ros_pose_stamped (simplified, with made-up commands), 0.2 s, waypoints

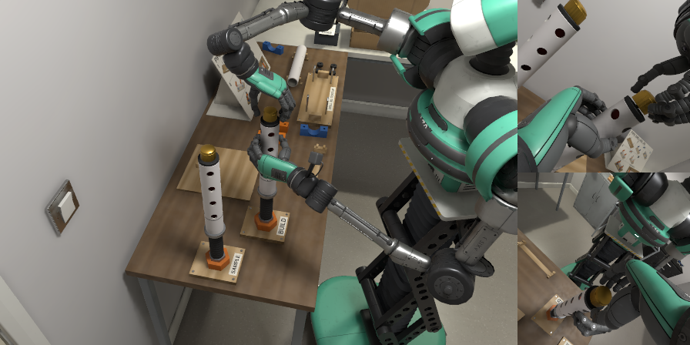R 426 -152 455, 0 0 -100, -99 13 0, 46, tips 15 16 124, 21 77 125, 4 77 125, -12 77 122, -27 79 109. L 428 -147 369, -5 -100 2, -100 5 0, 42, tips 15 -15 124, 21 -72 126, 4 -72 126, -12 -72 122, -27 -69 109. Base. Camera 588 718 1114, -11 -70 -70, -99 14 1
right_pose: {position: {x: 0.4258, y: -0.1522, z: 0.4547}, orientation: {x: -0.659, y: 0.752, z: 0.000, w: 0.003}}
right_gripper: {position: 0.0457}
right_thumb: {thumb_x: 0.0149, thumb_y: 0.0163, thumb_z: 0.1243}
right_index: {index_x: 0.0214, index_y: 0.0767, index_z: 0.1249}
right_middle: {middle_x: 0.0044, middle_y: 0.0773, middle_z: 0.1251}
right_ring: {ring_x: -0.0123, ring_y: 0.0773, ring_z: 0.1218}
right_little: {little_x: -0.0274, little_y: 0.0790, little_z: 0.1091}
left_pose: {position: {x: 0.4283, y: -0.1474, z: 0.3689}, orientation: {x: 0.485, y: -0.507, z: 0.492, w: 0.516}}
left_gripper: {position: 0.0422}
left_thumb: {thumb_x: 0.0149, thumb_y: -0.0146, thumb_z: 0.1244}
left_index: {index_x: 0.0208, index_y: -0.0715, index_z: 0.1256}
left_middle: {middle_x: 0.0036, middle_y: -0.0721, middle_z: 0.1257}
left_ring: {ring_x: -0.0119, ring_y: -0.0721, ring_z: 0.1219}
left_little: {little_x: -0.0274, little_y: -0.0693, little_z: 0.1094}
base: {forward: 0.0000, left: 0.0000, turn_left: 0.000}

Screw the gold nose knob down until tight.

right_pose: {position: {x: 0.4236, y: -0.1515, z: 0.4534}, orientation: {x: -0.658, y: 0.753, z: -0.003, w: 0.001}}
right_gripper: {position: 0.0403}
right_thumb: {thumb_x: 0.0149, thumb_y: 0.0203, thumb_z: 0.1243}
right_index: {index_x: 0.0214, index_y: 0.0737, index_z: 0.1249}
right_middle: {middle_x: 0.0044, middle_y: 0.0738, middle_z: 0.1251}
right_ring: {ring_x: -0.0123, ring_y: 0.0733, ring_z: 0.1218}
right_little: {little_x: -0.0274, little_y: 0.0750, little_z: 0.1091}
left_pose: {position: {x: 0.4281, y: -0.1470, z: 0.3687}, orientation: {x: 0.486, y: -0.505, z: 0.491, w: 0.518}}
left_gripper: {position: 0.0273}
left_thumb: {thumb_x: 0.0160, thumb_y: -0.0478, thumb_z: 0.1163}
left_index: {index_x: 0.0203, index_y: -0.0541, index_z: 0.1207}
left_middle: {middle_x: 0.0041, middle_y: -0.0627, middle_z: 0.1228}
left_ring: {ring_x: -0.0116, ring_y: -0.0666, ring_z: 0.1208}
left_little: {little_x: -0.0276, little_y: -0.0670, little_z: 0.1090}
base: {forward: 0.0000, left: 0.0001, turn_left: 0.000}
